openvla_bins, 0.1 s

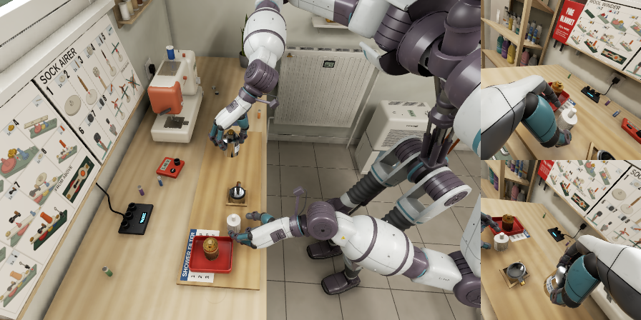R -35 -63 949, -1 68 74, -92 28 -27, 49, tips 21 18 153, 30 86 155, 6 89 155. L 5 209 858, -61 -2 79, 67 -54 51, 39, tips 21 -17 153, 21 -100 155, 9 -54 93. Camera 850, 1 -68 -74

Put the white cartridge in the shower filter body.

128 128 128 128 128 128 74 128 128 128 128 128 128 128 128 128 124 127 132 128 128 128 78 128 128 128 128 128 128 128 129 128
